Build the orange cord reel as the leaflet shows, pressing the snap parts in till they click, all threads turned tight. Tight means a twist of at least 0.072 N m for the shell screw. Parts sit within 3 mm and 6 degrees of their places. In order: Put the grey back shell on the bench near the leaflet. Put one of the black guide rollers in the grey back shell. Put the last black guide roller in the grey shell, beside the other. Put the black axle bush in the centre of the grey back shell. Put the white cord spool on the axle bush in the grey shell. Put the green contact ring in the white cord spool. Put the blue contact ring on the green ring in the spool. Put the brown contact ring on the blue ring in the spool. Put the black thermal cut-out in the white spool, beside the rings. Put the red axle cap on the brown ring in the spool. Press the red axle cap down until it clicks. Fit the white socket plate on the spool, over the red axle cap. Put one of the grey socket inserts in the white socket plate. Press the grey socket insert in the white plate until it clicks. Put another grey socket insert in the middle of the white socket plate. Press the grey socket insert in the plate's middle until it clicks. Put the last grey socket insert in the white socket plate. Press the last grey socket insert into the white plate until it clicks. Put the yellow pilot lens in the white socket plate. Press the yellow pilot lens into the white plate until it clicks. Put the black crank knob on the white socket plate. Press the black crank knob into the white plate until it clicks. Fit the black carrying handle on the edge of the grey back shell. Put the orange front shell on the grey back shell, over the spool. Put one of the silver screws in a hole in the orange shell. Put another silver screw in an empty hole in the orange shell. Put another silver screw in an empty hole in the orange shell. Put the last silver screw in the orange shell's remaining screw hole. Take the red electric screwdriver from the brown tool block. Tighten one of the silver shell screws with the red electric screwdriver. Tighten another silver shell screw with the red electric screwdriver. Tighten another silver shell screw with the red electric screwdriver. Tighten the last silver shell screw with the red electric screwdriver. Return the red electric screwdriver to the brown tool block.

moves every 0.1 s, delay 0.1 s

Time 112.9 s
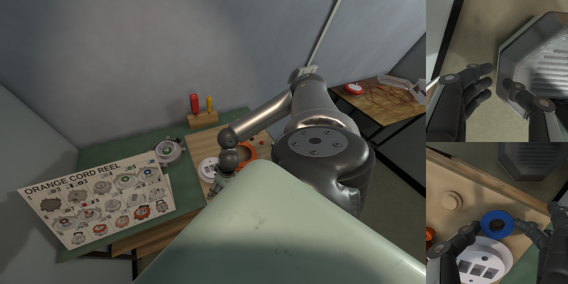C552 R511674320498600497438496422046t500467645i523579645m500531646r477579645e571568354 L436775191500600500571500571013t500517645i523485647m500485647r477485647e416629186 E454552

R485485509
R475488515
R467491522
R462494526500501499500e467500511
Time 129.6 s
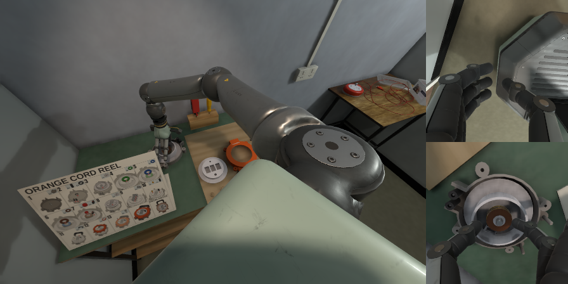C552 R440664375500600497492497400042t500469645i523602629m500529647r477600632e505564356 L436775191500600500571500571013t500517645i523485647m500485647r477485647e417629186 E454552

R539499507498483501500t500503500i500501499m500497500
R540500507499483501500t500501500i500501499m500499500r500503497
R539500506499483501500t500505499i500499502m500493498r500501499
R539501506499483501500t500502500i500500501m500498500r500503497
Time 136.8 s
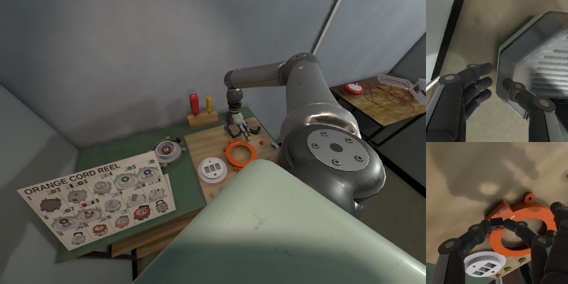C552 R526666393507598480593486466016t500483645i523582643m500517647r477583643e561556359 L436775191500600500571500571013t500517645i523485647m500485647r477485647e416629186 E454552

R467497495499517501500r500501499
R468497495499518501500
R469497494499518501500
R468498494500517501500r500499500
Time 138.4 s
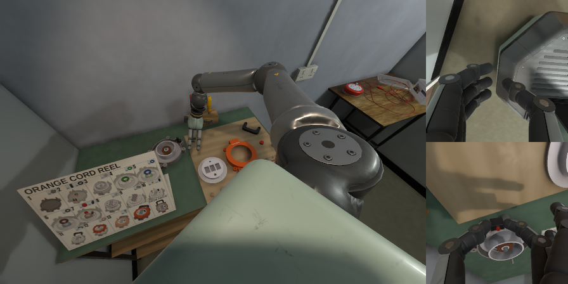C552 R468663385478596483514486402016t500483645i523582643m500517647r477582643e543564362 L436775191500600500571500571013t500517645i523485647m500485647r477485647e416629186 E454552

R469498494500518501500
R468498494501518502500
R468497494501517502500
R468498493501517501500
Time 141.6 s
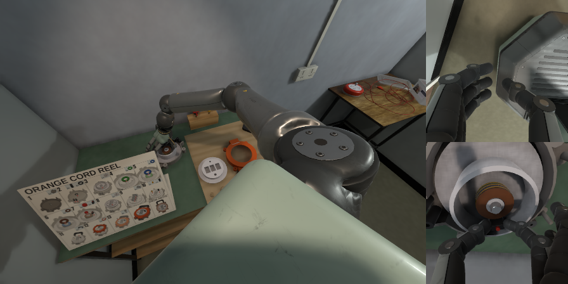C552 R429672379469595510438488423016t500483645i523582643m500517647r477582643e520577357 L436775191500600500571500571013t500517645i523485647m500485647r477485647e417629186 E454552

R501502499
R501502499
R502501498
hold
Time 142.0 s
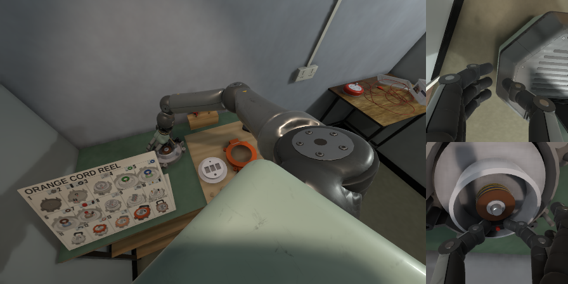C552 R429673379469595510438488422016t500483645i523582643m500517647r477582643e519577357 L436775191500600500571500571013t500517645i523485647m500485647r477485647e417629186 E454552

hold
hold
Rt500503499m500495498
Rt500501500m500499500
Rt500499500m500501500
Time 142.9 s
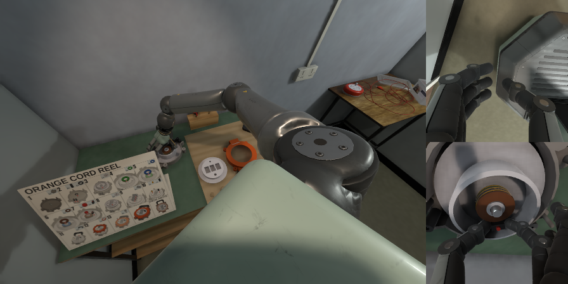C552 R429673379469595510438488423019t500482645i523582643m500519647r477582643e520577357 L436775191500600500571500571013t500517645i523485647m500485647r477485647e417629186 E454552

Rt500496500
Rt500496500
Rt500496500
hold
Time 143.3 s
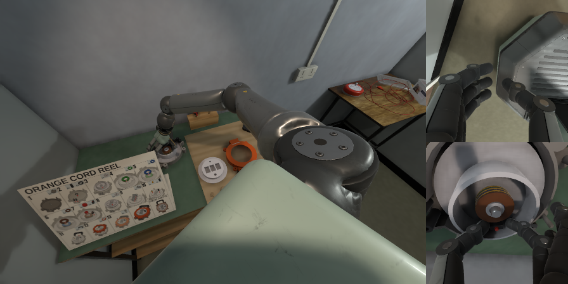C552 R429673378469595510438488423024t500479645i523582643m500521647r477582643e520577357 L436775191500600500571500571013t500517645i523485647m500485647r477485647e417629186 E454552

hold
R501496500
R501492500
R500488499
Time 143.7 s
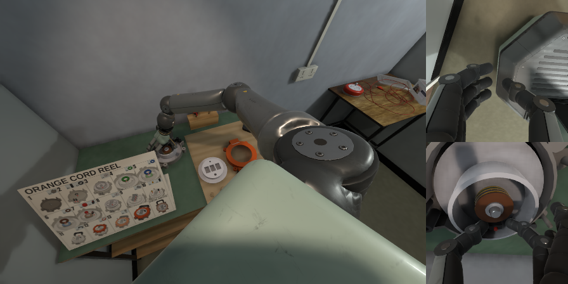C552 R429673379469595510438488423025t500478645i523582643m500521647r477582643e520577357 L436775191500600500571500571013t500517645i523485647m500485647r477485647e417629186 E454552

R500485499t500500501i500501499r500501499
R500486499t500501500i500510494m500499499r500511494
Ri500512493r500513492
Ri500516490r500513492
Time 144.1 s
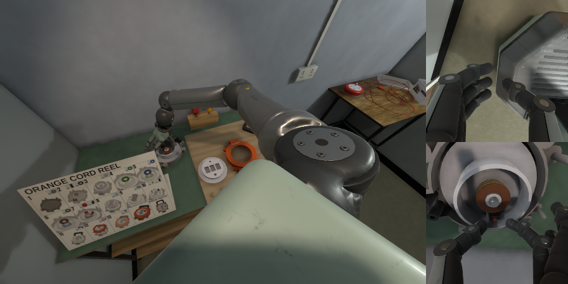C552 R429667379469595510438488422026t500477645i523584642m500521647r477584642e521575358 L436775191500600500571500571013t500517645i523485647m500485647r477485647e417629186 E454552

Rt500501500i500511492r500511492
Ri500509494r500508494
R505495499500499499500t500497500m500504500r500506495
R512488500500498499500t500495500m500506500
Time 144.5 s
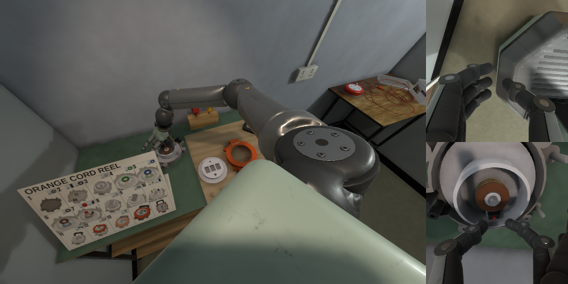C552 R429667379469595510438488423024t500478645i523599632m500520646r477599632e521575358 L436775191500600500571500571013t500517645i523485647m500485647r477485647e417629186 E454552

R522487502500496499500i500501499r500502498
R534492502499493498500
R544496503499490497500
R550500504499489497500
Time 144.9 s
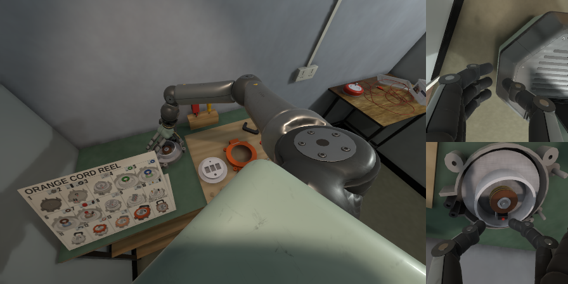C552 R438663379471595507443489419034t500473645i523602630m500525646r477602629e529572360 L436775191500600500571500571013t500517645i523485647m500485647r477485647e417629186 E454552

R554502504499489497500
R553502504499489496500
R553502504500488496500
R554502504500488496500
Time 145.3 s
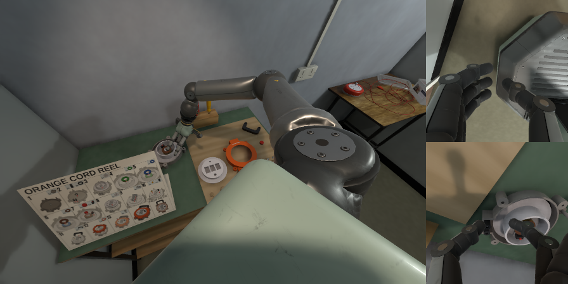C552 R461664381475597502457490410035t500473645i523602629m500526646r477602629e546569360 L436775191500600500571500571013t500517645i523485647m500485647r477485647e417629186 E454552

R554502504500489496500
R553502504500489496500
R554502504500489496500e529489493
R554502504500488496500e528488492
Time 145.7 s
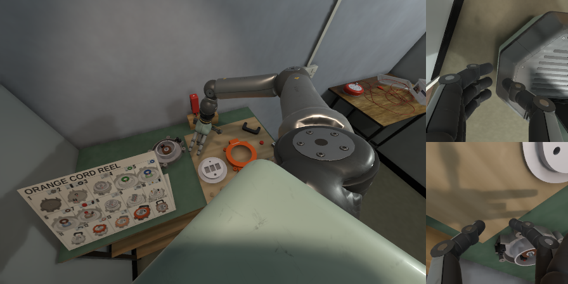C552 R485665384480598498473493404035t500473645i523602629m500526646r477602629e562565358 L436775191500600500571500571013t500517645i523485647m500485647r477485647e416629186 E454552

R552501504500488497500
R552501503501489497500
R554502503501489496500
R553502504501489496500
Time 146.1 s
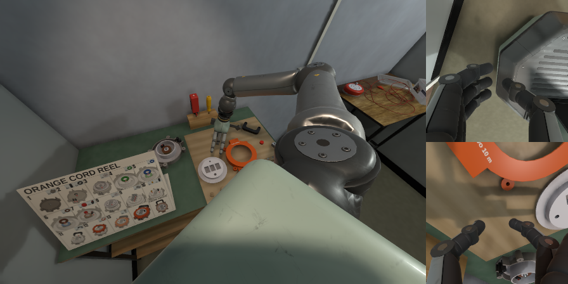C552 R508666386486599495490494401035t500473645i523602629m500526646r477602629e575560353 L436775191500600500571500571013t500517645i523485647m500485647r477485647e416629185 E454552

R554502504501489496500
R554502503502488496500
R554502503502488497500
R553502503502489497500
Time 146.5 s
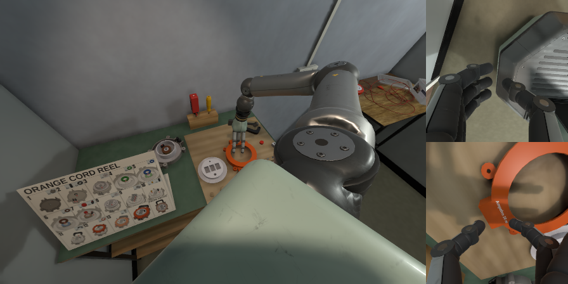C552 R532667388492600495508496400035t500473645i523602629m500526646r477602629e585557348 L435775191500600500571500571013t500517645i523485647m500485647r477485647e416629185 E454552

R553502503502489496500
R551501504502489497500
R546502503502490498500
R540504502502491498500
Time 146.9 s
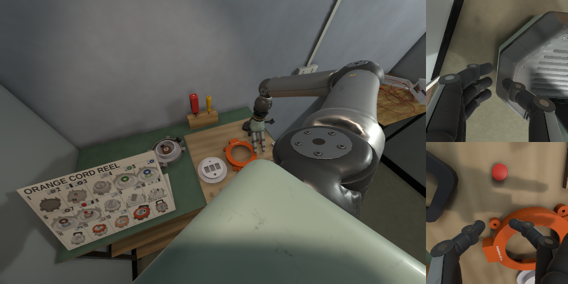C552 R555669390497600497525498403035t500473645i523602629m500526646r477602629e593554342 L435775191500600500571500571013t500517645i523485647m500485647r477485647e416629186 E454552

R531506502502493498500
R520508500501495498500
R510507500501497499500
R503503499
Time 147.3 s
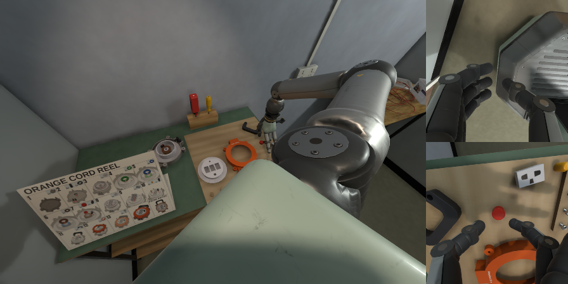C552 R569672391500600498536499407035t500473645i523602629m500526646r477602629e595553340 L435775191500600500571500571013t500517645i523485647m500485647r477485647e415629186 E454552

hold
hold
hold
hold
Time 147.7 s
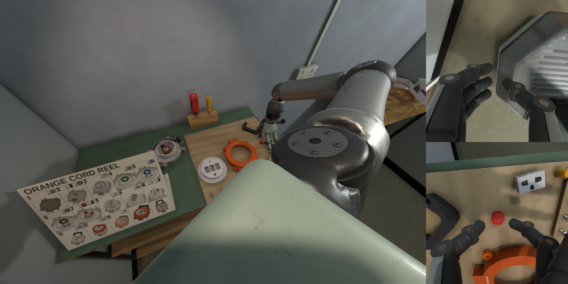C552 R570673391500600499537499407035t500473645i523602629m500526646r477602629e595553339 L435775191500600500571500571013t500517645i523485647m500485647r477485647e416629186 E454552

R499498499
hold
hold
hold
R500505497
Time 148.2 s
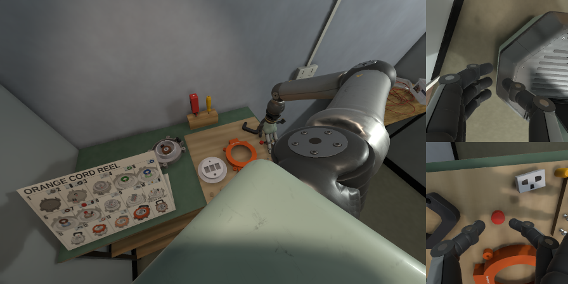C552 R570673391500600499537499407035t500473645i523602629m500526646r477602629e595553339 L435775191500600500571500571013t500517645i523485647m500485647r477485647e416629186 E454552

R500511496
R499512497
R500509498
R500504499
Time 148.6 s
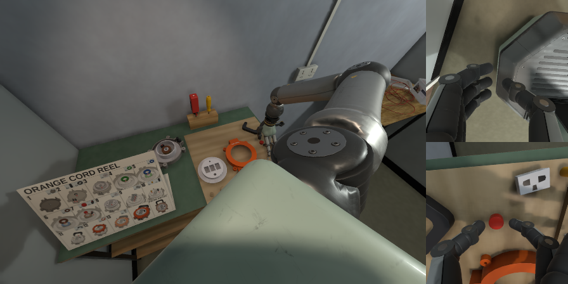C552 R570677390500600499536499407035t500473645i523602629m500526646r477602629e594554341 L435775191500600500571500571013t500517645i523485647m500485647r477485647e416629186 E454552

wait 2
R500500498t500503500m500497500
Rt500505500m500495500
hold
Rt500505500m500495500
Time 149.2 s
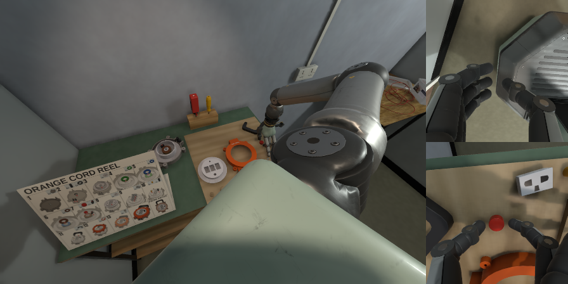C552 R570678390500600499536499407032t500474645i523602629m500524646r477602629e594554341 L435775191500600500571500571013t500517645i523485647m500485647r477485647e416629186 E454552

Rt500505500m500496500
Rt500505500m500496500
Rt500505500m500496500
Rt500505500m500495500
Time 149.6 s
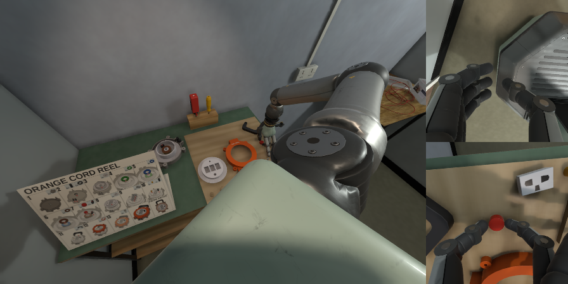C552 R570678390500600499536499407023t500478645i523602629m500519646r477602629e594554341 L435775191500600500571500571013t500517645i523485647m500485647r477485647e416629186 E454552

Rt500502499m500497499
Rt500505498i500497503m500493497r500497503
Rt500508497i500494505m500488495r500495504
Rt500509497r500494505
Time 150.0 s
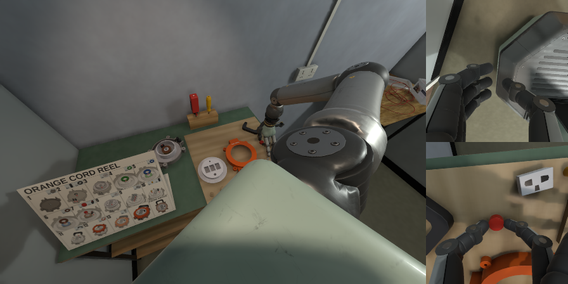C552 R570678390500600499536499407020t500479645i523601630m500517646r477601630e594554341 L435775191500600500571500571013t500517645i523485647m500485647r477485647e416629186 E454552

Rt500509497i500494505r500494505
Ri500494505m500489496r500494505
Ri500493505r500493505
Ri500493505r500493505
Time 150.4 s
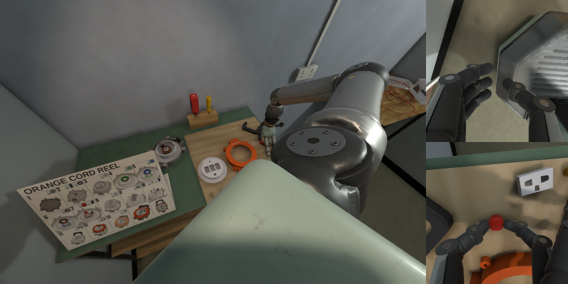C552 R570678390500600499536499407019t500480645i523594636m500516646r477594636e594554341 L435775191500600500571500571013t500517645i523485647m500485647r477485647e416629186 E454552

Ri500494504r500493504
R500496498i500494504r500493504
R499488498r500493504
R492481498r500493504
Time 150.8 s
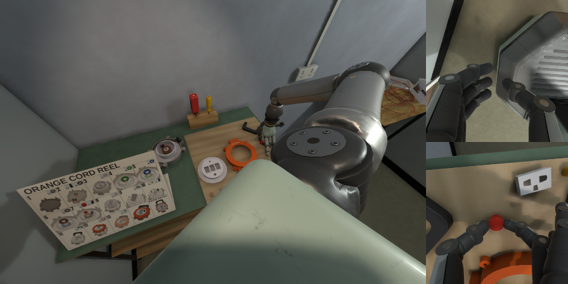C552 R570677390500600499537499407019t500480645i523587641m500516646r477586641e594554341 L435775191500600500571500571013t500517645i523485647m500485647r477485647e416629185 E454552

R482478497
R470482495
R458488495
R452493494
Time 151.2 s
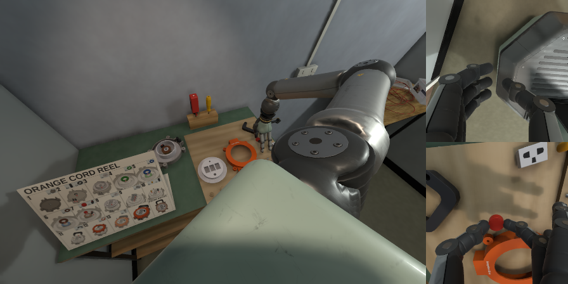C552 R560669389500600499537499407019t500480645i523585643m500516646r477580644e595553340 L435775191500600500571500571013t500517645i523485647m500485647r477485647e415629186 E454552

R451496493
R450497493500501500500
R450497493e475508518
R450497493e472507518
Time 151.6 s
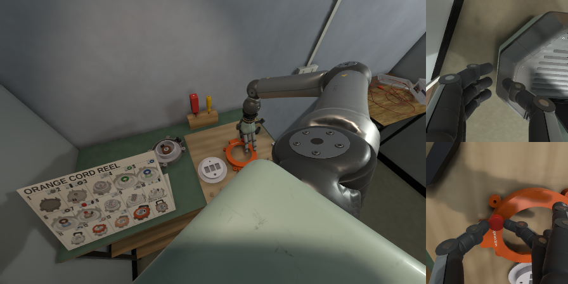C552 R538668386500600499536499407019t500480645i523585643m500516646r477580644e588556346 L435775191500600500571500571013t500517645i523485647m500485647r477485647e416629186 E454552

R450497494
R451498493
R450498493
R450497493
